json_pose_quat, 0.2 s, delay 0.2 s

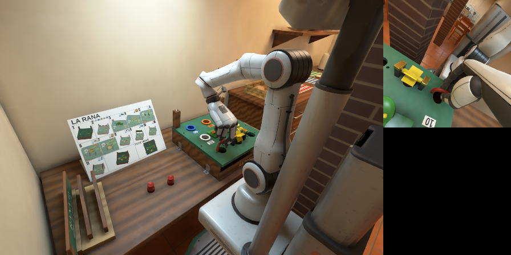R 336 -106 175, -1 -2 -100, -100 2 1, 7, tips 21 51 176, 33 79 178, 8 80 178, -15 61 79, -31 60 73. Base. Camera -142 527 705, 64 -56 -52, -63 -77 5
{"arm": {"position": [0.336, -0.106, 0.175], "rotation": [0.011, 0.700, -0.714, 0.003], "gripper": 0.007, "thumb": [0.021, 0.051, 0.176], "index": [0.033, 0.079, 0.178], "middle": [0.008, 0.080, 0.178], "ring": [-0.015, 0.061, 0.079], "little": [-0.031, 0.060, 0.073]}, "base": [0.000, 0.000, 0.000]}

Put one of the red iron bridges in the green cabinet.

{"arm": {"position": [0.334, -0.103, 0.172], "rotation": [0.011, 0.700, -0.714, 0.004], "gripper": 0.000, "thumb": [0.024, 0.073, 0.168], "index": [0.031, 0.066, 0.174], "middle": [0.008, 0.072, 0.174], "ring": [-0.015, 0.062, 0.079]}}
